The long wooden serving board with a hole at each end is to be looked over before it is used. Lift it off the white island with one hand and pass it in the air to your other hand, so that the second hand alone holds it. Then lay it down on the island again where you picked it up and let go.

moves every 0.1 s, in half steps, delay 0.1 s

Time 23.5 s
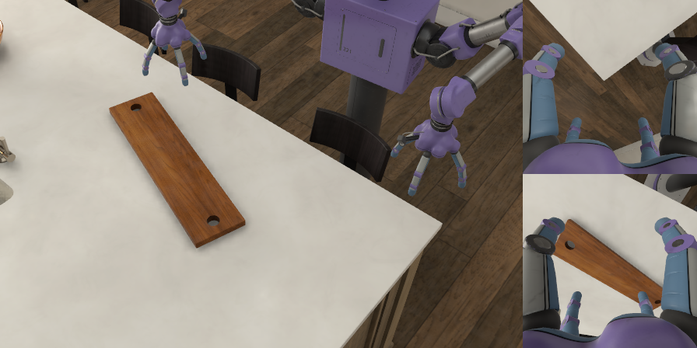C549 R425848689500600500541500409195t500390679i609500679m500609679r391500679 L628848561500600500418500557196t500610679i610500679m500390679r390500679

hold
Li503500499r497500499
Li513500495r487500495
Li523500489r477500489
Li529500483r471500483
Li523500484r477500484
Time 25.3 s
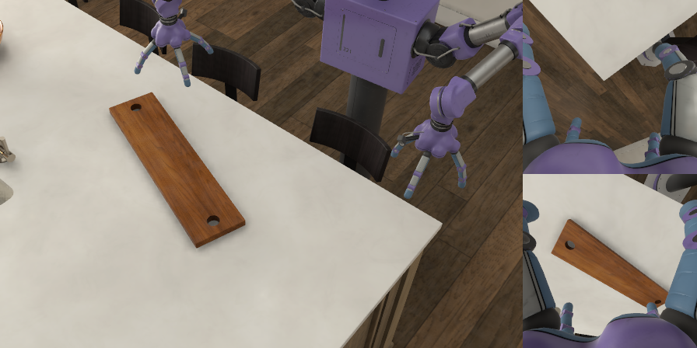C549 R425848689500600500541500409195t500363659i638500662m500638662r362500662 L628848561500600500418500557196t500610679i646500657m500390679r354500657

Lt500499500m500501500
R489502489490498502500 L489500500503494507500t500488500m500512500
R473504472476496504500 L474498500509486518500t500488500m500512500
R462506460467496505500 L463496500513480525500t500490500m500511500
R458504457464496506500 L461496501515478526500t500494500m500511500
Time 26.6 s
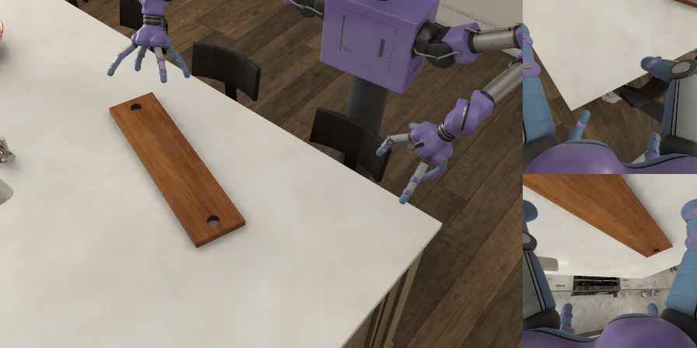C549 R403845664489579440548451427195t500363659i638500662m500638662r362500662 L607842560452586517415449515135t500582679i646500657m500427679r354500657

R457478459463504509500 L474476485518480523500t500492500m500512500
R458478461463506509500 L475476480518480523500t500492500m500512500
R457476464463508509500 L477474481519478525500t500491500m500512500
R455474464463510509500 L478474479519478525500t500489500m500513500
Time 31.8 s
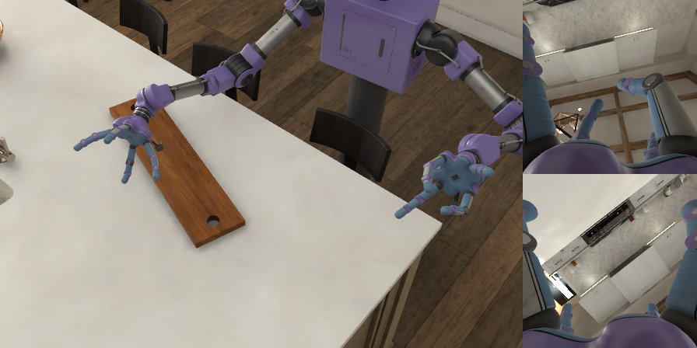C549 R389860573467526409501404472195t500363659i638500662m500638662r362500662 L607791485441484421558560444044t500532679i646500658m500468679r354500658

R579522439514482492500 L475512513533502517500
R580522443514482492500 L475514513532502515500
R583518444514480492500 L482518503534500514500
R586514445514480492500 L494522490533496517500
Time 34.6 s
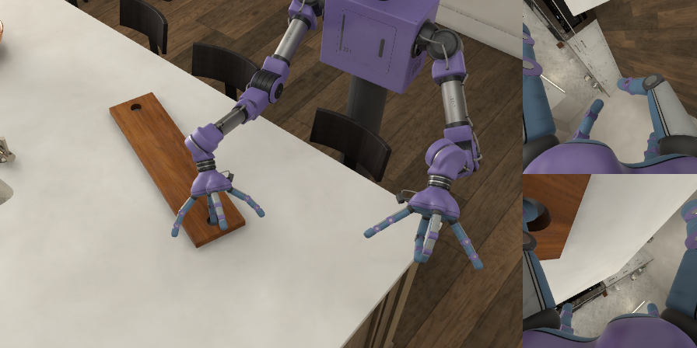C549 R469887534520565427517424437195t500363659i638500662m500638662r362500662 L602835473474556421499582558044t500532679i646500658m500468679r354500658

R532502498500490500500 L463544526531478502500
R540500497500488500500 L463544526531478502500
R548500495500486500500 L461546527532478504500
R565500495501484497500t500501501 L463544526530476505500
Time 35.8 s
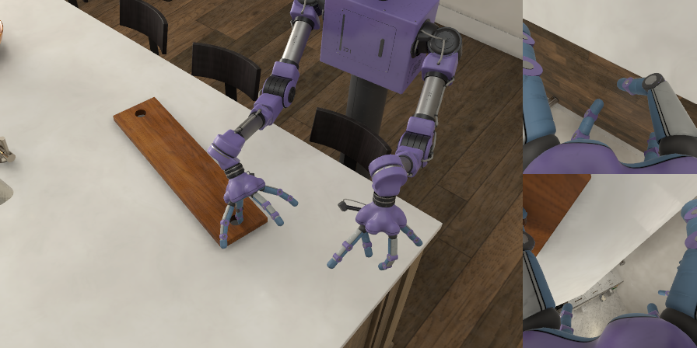C549 R505887536546566441543425450195t500358655i638500662m500638662r362500662 L579866491497595468455528585044t500532679i646500658m500468679r354500658

R586488510485478480500t500513508 L464546523530478505500
R585486512485478478500t500514508 L466546523530478505500
R586486514486478477500t500515509 L467544524528480506500
R579486513486478477500t500516509 L471540523526482505500
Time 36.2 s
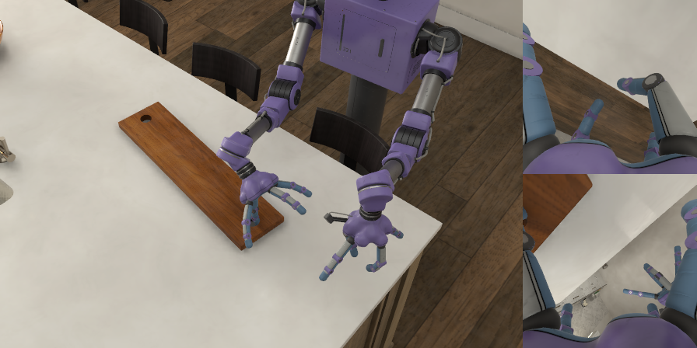C549 R523884541562558447545418463195t500360656i638500662m500638662r362500662 L570877498498600492439505579044t500532679i646500658m500468679r354500658

R563486511487480479500t500516509 L476534516521484504500
R535482505491488484500t500516509 L483522511514488503500
R509474501495494487500t500515509 L492512508508494503500
R496458500 L497506503
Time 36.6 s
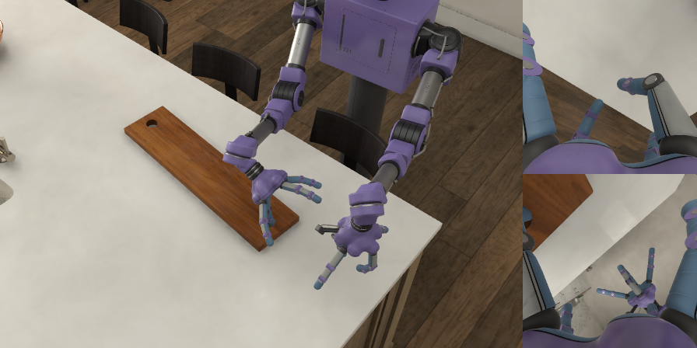C549 R530882543570552451543415470195t500363658i638500662m500638662r362500662 L567882502497600503433495574044t500532679i646500658m500468679r354500658

R494444500t500513508
R492438506496500495500 L500500500500500500500
R479436513492498497500t500493497
R463434526487496499500t500488494 L500500500
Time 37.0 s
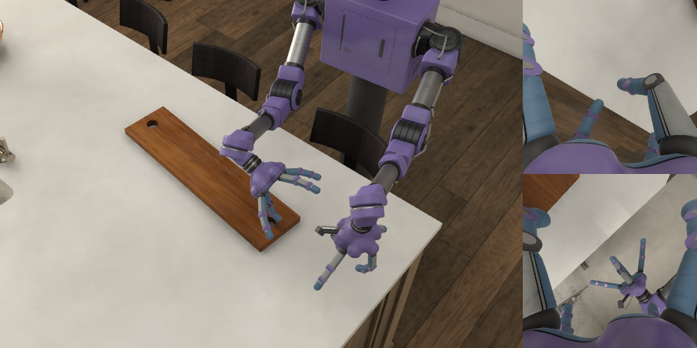C549 R528870544571549450541413472195t500376666i638500662m500638662r362500662 L566883502496600504432494573044t500532679i646500658m500468679r354500658

R447436539480496499500t500498502i490500505m500490505r510500505
R437438547474494500500t500508508i487500508m500487508r513500508
R430438551471492499500t500512510i487500508m500487508r513500508 L496500502
R428438551471492499500t500511508i490500507m500490507r510500507 L490502508
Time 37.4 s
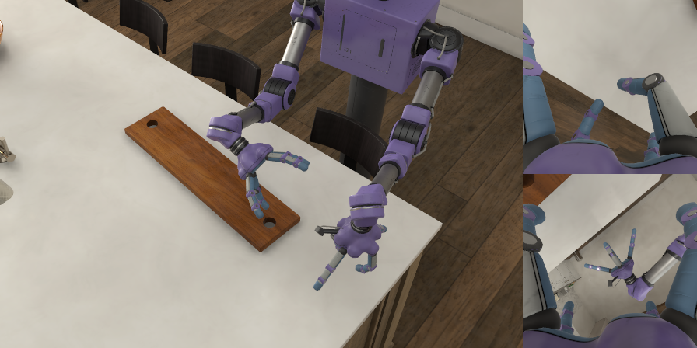C549 R516856553573541445542410488195t500374668i628500667m500628667r372500667 L566883502496600504432494573044t500532679i646500658m500468679r354500658

R429438553470492501500t500509506i486500509m500486509r514500509 L480506519
R431436552470494501500t500509505i487500508m500487508r513500508 L462512535
R430438551471494499500t500508505i487500506m500487506r513500506 L445516551
R428438551471492499500t500507503i487500503m500487503r513500503 L435518562
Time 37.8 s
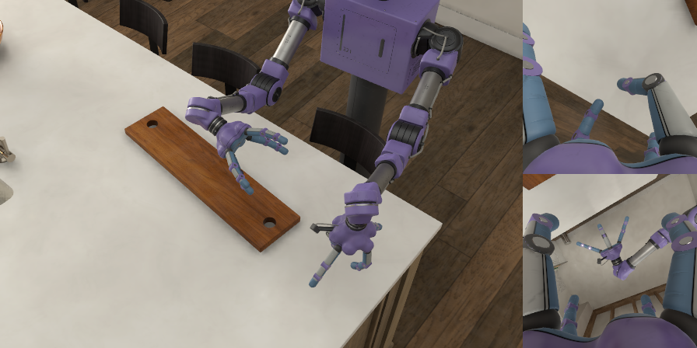C549 R501842564575530441543410510195t500386676i614500677m500614677r386500677 L560884507496600504432494573044t500532679i646500658m500468679r354500658

R428438551470492501500t500507502i489500502m500489502r511500502 L427520569
R430438551470494501500t500507500i487500500m500487500r513500500 L426522572
R430440551472494501500t500506500i488500500m500488500r512500500 L426522572
R430438551472494501500t500506500i489500500m500489500r511500500 L425522570
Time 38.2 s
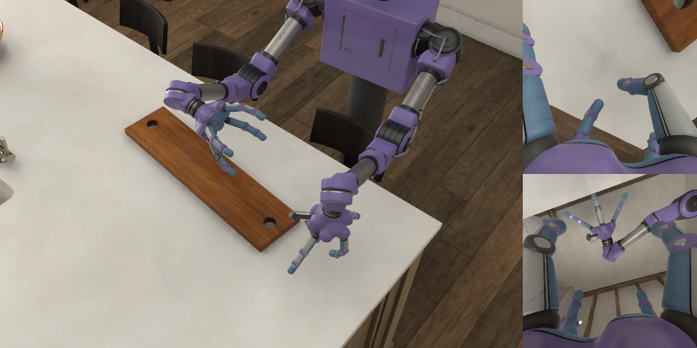C549 R486828575578517440543415531183t500395679i598500679m500598679r402500679 L545889522496600504432494573044t500532679i646500658m500468679r354500658

R430438551472494501500t500510500i488500500m500488500r512500500 L425522570
R431438552471494499500t500510500i488500500m500488500r512500500 L426520572
R436442548472494501500t500510500i488500500m500488500r512500500 L429520568
R448454537478494500500t500509500i488500500m500488500r512500500 L435518562
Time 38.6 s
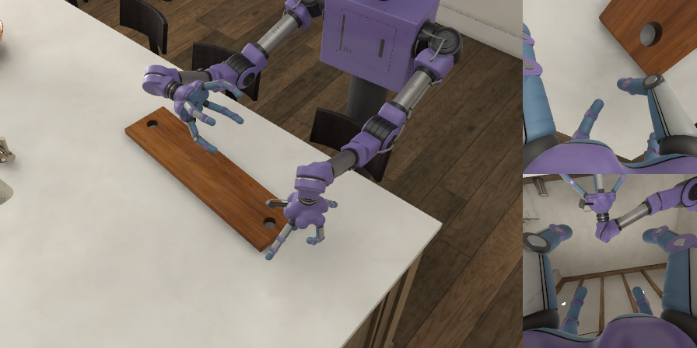C549 R470814586581505441541424550157t500407679i583500679m500583679r417500679 L529893537496600504432494573044t500532679i646500658m500468679r354500658

R464468523485496500500t500509500i488500500m500488500r512500500 L447516550
R483486511t500510500i488500500m500488500r512500500 L464512534
Rt500510500i488500500m500488500r512500500 L479506522
R502500499t500511500i488500500m500488500r512500500
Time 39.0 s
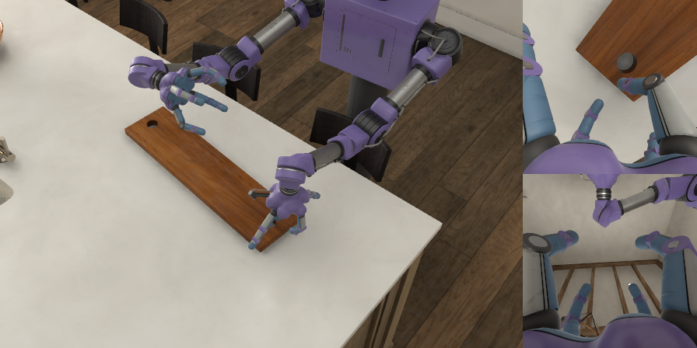C549 R464809591582500443540429558131t500419679i569500679m500569679r431500679 L519896547496600504432495573044t500532679i646500658m500468679r354500658

Rt500510500i488500500m500488500r512500500
Rt500511500i488500500m500488500r512500500
Rt500512500i495500500m500495500r505500500 L500502500
Rt500512500i495500500m500495500r505500500
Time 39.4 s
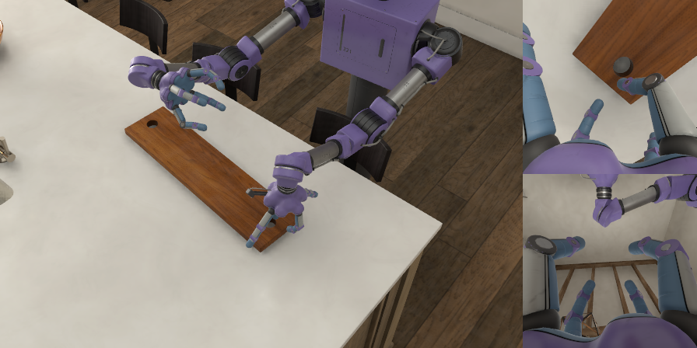C549 R464809591582500443540429558100t500434679i554500679m500554679r446500679 L518896548496600504432494573044t500532679i646500658m500468679r354500658

Rt500512500 L500500500
Rt500503499i494500499m500494499r506500499
Rt500509498i483500496m500483496r517500496
Rt500502500i498500500m500498500r502500500
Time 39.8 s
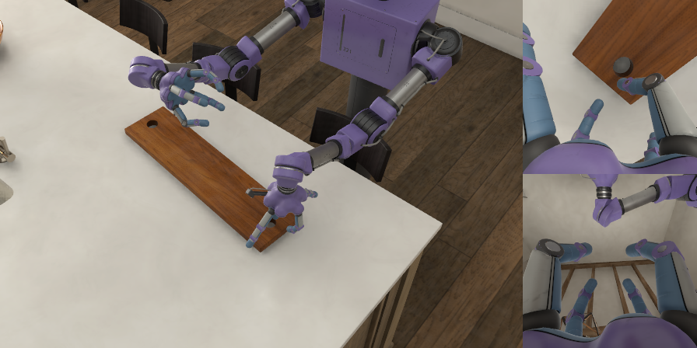C549 R464809591582500443540429558087t500444679i550500678m500550678r450500678 L518896548496600504432494573044t500532679i646500658m500468679r354500658

Rt500510499i492500498m500492498r508500498 L494508500
Rt500500501i509500502m500509502r491500502 L487516501
L484524502
Rt500497501 L486530503
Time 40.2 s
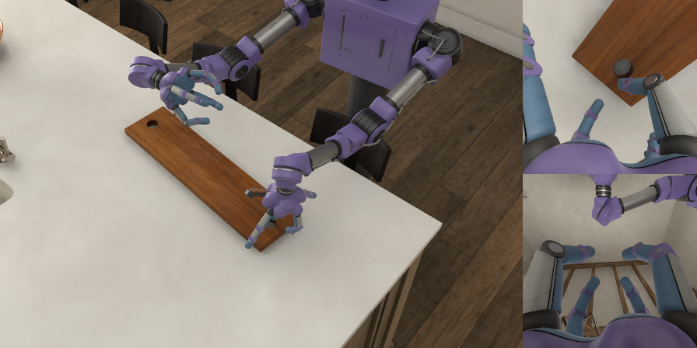C549 R464809591582500443540429558076t500450678i546500678m500546678r454500678 L516899548496600504432494573044t500532679i646500658m500468679r354500658

L491532504
L494530502500498500500
L497530503
L497530503t500495500m500504500
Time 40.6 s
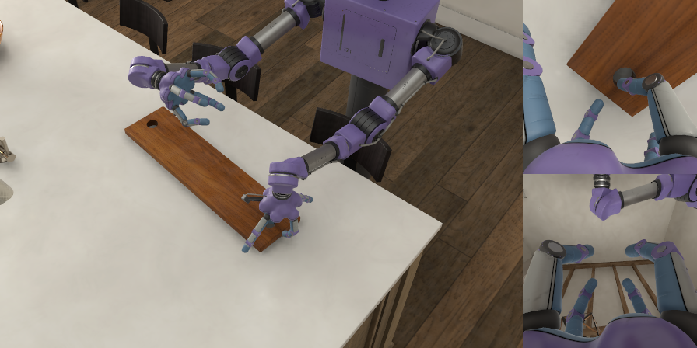C549 R464809591582500443540429558084t500448679i551500679m500551679r449500679 L514905548496600504432494573044t500532679i646500658m500468679r354500658

L497526503
L498518501t500495500m500505500
L500508500t500495500m500505500
Lt500495500m500505500
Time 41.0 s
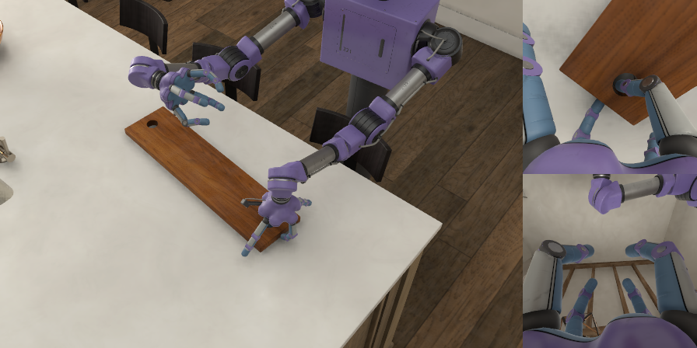C549 R464809591582500443540429558084t500448679i551500679m500551679r449500679 L514910549496600505432494573033t500526679i646500658m500473679r354500658

L500500500t500495500m500505500
Lt500497500m500500499
Lt500493496i498500502m500511494r502500502
Lt500485491i494500505m500523487r506500505
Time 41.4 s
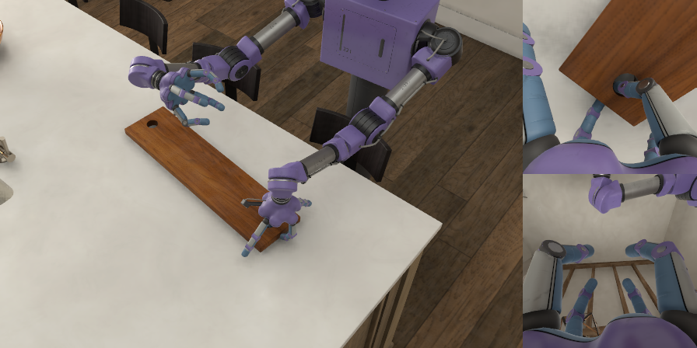C549 R464809591582500443540429558084t500448679i551500679m500551679r449500679 L514910549496600504432494573028t500522679i646500658m500475679r354500658

Lt500479487i493500506m500532480r507500506
Lt500480488i492500506m500531481r508500506
Li492500506r508500506
Li492500506r508500506
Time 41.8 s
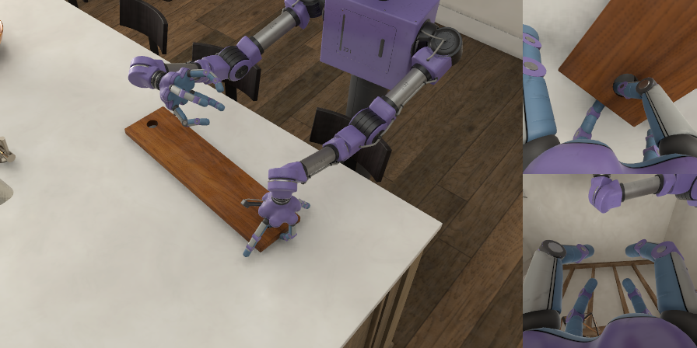C549 R464809591582500443540429558084t500448679i551500679m500551679r449500679 L514911549496600504432494573026t500521678i636500665m500476678r364500665

Li492500505r508500505
Li492500505r508500505
Li492500505r508500505
Li492500505r508500505
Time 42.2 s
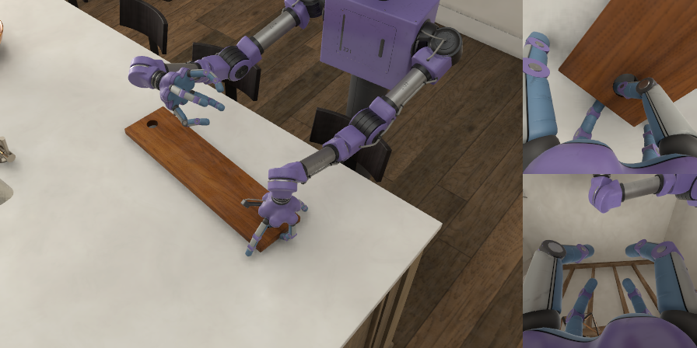C549 R464809591582500443540429558084t500448679i551500679m500551679r449500679 L514911549496600504432494573026t500521678i627500672m500476678r373500672

L500496500i493500504r508500504
hold
hold
L499492498i498500501r504500501
L501488497
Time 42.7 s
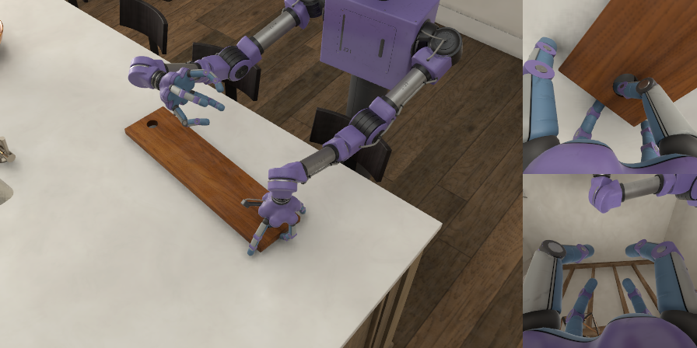C549 R464809591582500443540429558084t500448679i551500679m500551679r449500679 L514910549496600504432494573026t500521678i620500675m500476678r381500676

L501478493497500499500
L504466490495502498500
L505458487493502499500
L507460486494500496500t500478487i499500500m500528483
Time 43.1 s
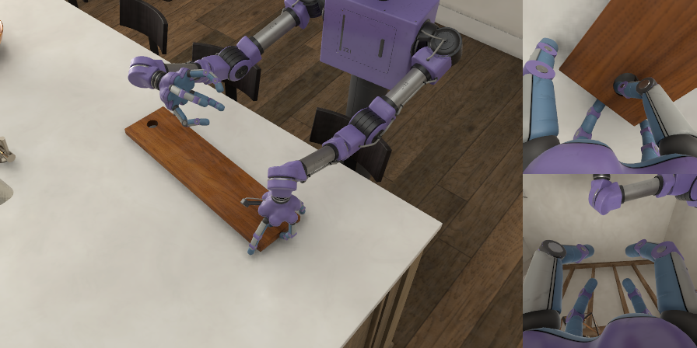C549 R464809591582500443540429558084t500448679i551500679m500551679r449500679 L514906548497600502432497574026t500523679i619500676m500478678r385500677

L507460486494500496500
L507458486494500496500
L509458485494500496500i497500501m500525484
L508456484494500496500
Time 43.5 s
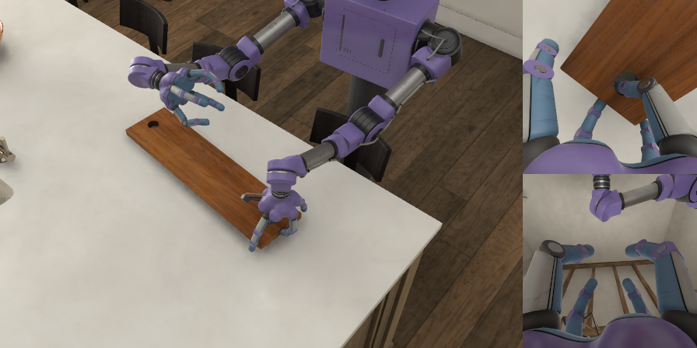C549 R464809591582500443540429558084t500448679i551500679m500551679r449500679 L515900546500600499433501574026t500524680i618500676m500479677r385500677

L510454483494500496500
L510452483492500497500
L511446480491500495500
L511440478491502495500
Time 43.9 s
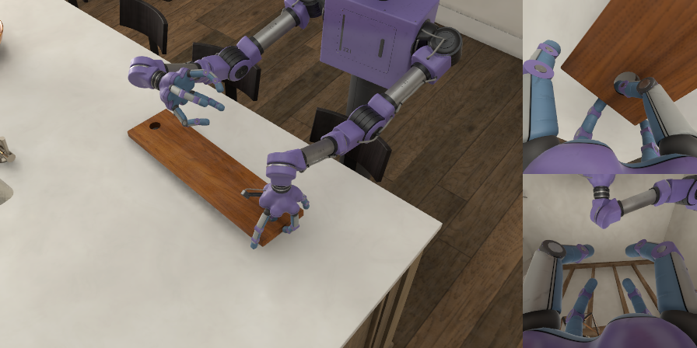C549 R464809591582500443540429558084t500448679i551500679m500551679r449500679 L517893543502600494433506574026t500525680i616500677m500479677r385500677

L512436478491502495500t500476485m500524485
L512436478491500493500
L514432477489500494500
L514428477489500494500t500474484m500523486
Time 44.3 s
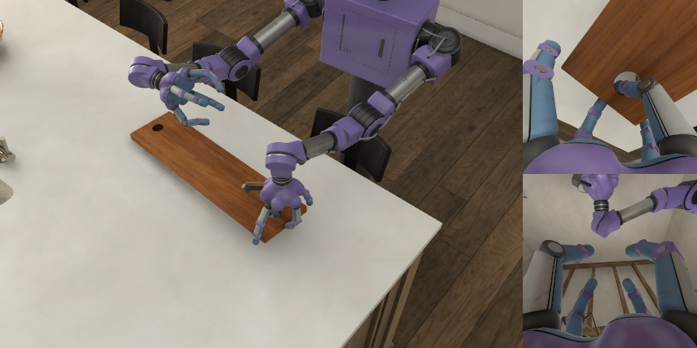C549 R464809591582500443540429558084t500448679i551500679m500551679r449500679 L518883539506599489434512574026t500525680i616500677m500480677r385500677

L515422474486500493500
L515416474485500491500
L517412473485502491500
L520408470485502491500
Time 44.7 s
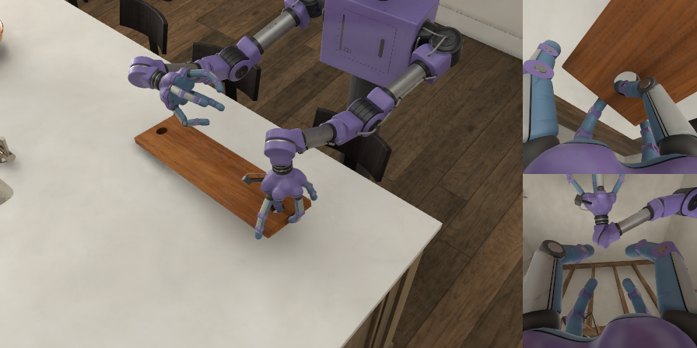C549 R464809591582500443540429558084t500448679i551500679m500551679r449500679 L521867534511597479436523573026t500525680i616500677m500480677r385500677

L522400469485500491500
L520394470484500492500t500474484m501522487
L523388471484500492500
L525388472483502490500
